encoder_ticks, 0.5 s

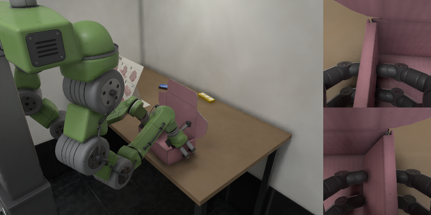R joints -12 -24 46 83 137 98 -98, 512 -160 800, 42 -13 -90, -19 -98 6, 22, tips 18 -18 131, 18 20 131, -18 19 131, -18 -24 131. L joints -22 -17 38 79 146 76 -95, 561 57 794, 61 -3 -79, -12 -99 -5, 5, tips 18 5 128, 18 -16 130, -18 -17 130, -18 4 128. Torso joints 692. Base. Camera -217 -720 1541, 63 61 -49, 70 -72 0
1908,1778,2570,2989,3608,3166,929,22,18,-18,131,18,20,131,-18,19,131,-18,-24,131,1797,1859,2482,2944,3707,2917,963,5,18,5,128,18,-16,130,-18,-17,130,-18,4,128,692,0,0,2048

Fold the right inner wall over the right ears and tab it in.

1898,1776,2563,2985,3581,3152,934,0,18,-3,121,18,-4,116,-18,-4,117,-18,2,116,1807,1858,2481,2944,3730,2916,952,0,18,-5,123,18,4,118,-18,8,113,-18,-13,114,692,0,0,2048
